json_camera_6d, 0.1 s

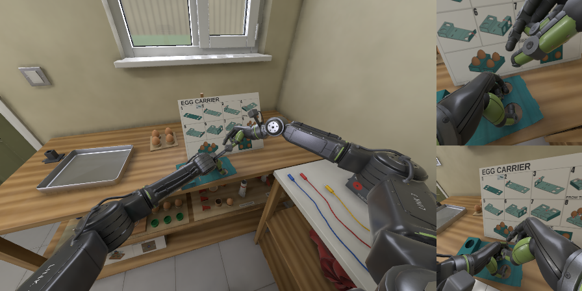R 36 -2 646, -68 68 28, -27 -58 77, 9, tips 15 30 124, 16 64 126, 6 43 74, -10 41 66, -21 39 59. L 17 107 717, 47 57 67, 36 57 -74, 16, tips 17 -24 106, 18 -67 108, 6 -43 74, -10 -40 66, -22 -39 60. Base. Camera 519, 0 -79 -61
{"right": {"position": [0.036, -0.002, 0.646], "rotation": [-0.686, -0.445, -0.576, -0.271, -0.579, 0.769], "gripper": 0.009, "thumb": [0.015, 0.030, 0.124], "index": [0.016, 0.064, 0.126], "middle": [0.006, 0.043, 0.074], "ring": [-0.010, 0.041, 0.066], "little": [-0.021, 0.039, 0.059]}, "left": {"position": [0.017, 0.107, 0.717], "rotation": [0.807, -0.587, -0.062, 0.358, 0.570, -0.739], "gripper": 0.016, "thumb": [0.017, -0.024, 0.106], "index": [0.018, -0.067, 0.108], "middle": [0.006, -0.043, 0.074], "ring": [-0.010, -0.040, 0.066], "little": [-0.022, -0.039, 0.060]}, "base": [0.000, 0.000, 0.000]}

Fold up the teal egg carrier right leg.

{"right": {"position": [0.036, -0.002, 0.647], "rotation": [-0.685, -0.446, -0.576, -0.271, -0.578, 0.770], "gripper": 0.009, "thumb": [0.015, 0.029, 0.124], "index": [0.015, 0.065, 0.126], "middle": [0.006, 0.043, 0.074], "ring": [-0.010, 0.041, 0.066], "little": [-0.021, 0.039, 0.059]}, "left": {"position": [0.017, 0.110, 0.719], "rotation": [0.805, -0.590, -0.059, 0.359, 0.565, -0.743], "gripper": 0.011, "thumb": [0.017, -0.028, 0.106], "index": [0.018, -0.062, 0.108], "middle": [0.006, -0.043, 0.074], "ring": [-0.010, -0.041, 0.065], "little": [-0.021, -0.039, 0.060]}, "base": [0.000, 0.000, 0.000]}
